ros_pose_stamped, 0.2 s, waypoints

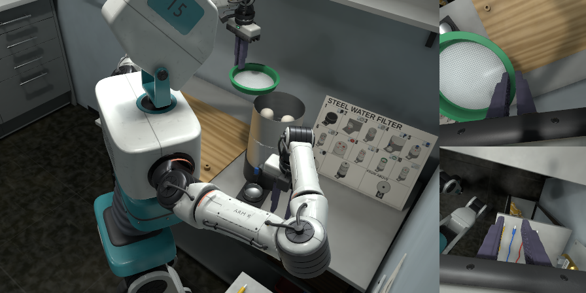R 332 -254 273, 0 0 -100, 54 -84 0, 32. L 485 335 382, 0 1 -100, -24 97 1, 11. Base. Camera -148 -803 1119, 34 67 -66, 91 -41 5
right_pose: {position: {x: 0.3318, y: -0.2535, z: 0.2732}, orientation: {x: 0.959, y: 0.283, z: -0.003, w: 0.001}}
right_gripper: {position: 0.0323}
left_pose: {position: {x: 0.4847, y: 0.3347, z: 0.3822}, orientation: {x: -0.118, y: 0.993, z: 0.006, w: 0.001}}
left_gripper: {position: 0.0108}
base: {forward: 0.0000, left: 0.0000, turn_left: 0.000}

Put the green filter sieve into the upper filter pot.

right_pose: {position: {x: 0.3325, y: -0.2526, z: 0.2732}, orientation: {x: 0.959, y: 0.285, z: 0.004, w: -0.002}}
left_pose: {position: {x: 0.5047, y: 0.2393, z: 0.3843}, orientation: {x: -0.118, y: 0.993, z: -0.002, w: 0.001}}
left_gripper: {position: 0.0000}
base: {forward: -0.0007, left: 0.0000, turn_left: 0.000}
